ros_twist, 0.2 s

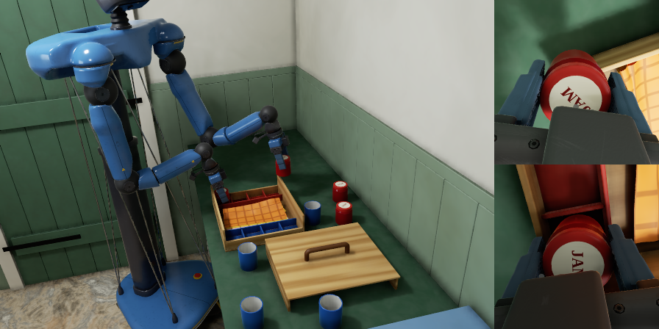R 349 69 62, 21 15 -97, 61 -79 1, 64. L 571 233 174, 25 4 -97, 14 -99 0, 64. Base. Camera 1177 -1254 955, -42 80 -44, 90 43 -8

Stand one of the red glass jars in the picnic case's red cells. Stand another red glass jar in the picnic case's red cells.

right_twist: {linear: {x: 0.001, y: 0.000, z: -0.002}, angular: {x: 0.00, y: 0.00, z: 0.02}}
right_gripper: {position: 0.080}
left_twist: {linear: {x: 0.000, y: 0.000, z: 0.000}, angular: {x: 0.00, y: 0.00, z: 0.00}}
left_gripper: {position: 0.057}
cmd_vel: {linear: {x: 0.000, y: 0.000}, angular: {z: 0.00}}
